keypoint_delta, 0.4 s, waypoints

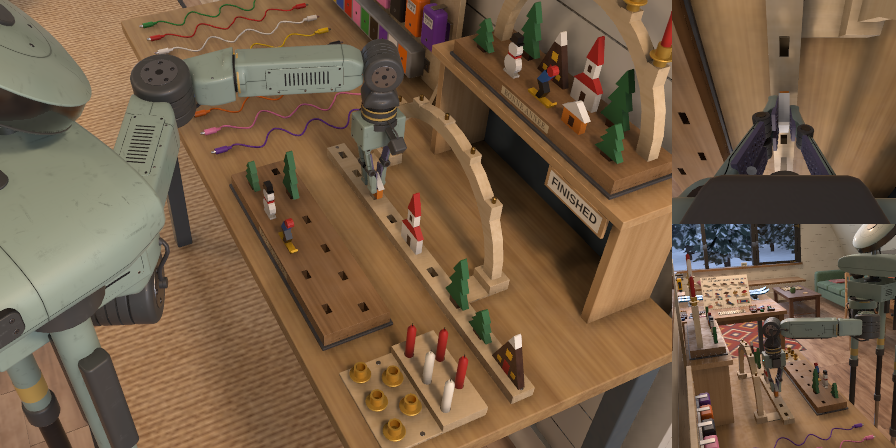R 80 939 1114, 0 100 0, 90 0 43, 11. Base. Camera 1004, 0 69 72, 100 -1 0

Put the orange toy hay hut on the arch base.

R481464469512501506492500496 B500500500
